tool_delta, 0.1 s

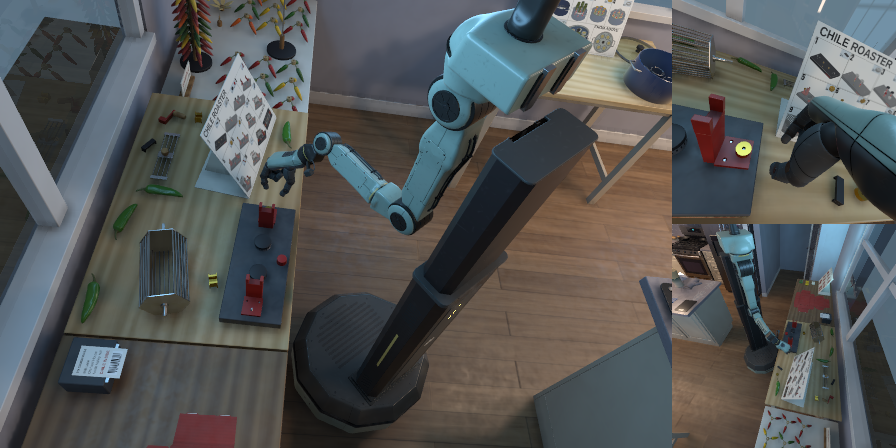R -18 1261 1008, -12 97 -21, -93 -4 37, 23, tips 19 27 149, 20 86 150, 8 53 89, -13 49 80. Base. Camera 1352, 12 81 57, 99 -15 0

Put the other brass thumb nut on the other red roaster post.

R441512491500476505500t500500500i500500500m500500500r500500500 B500500500
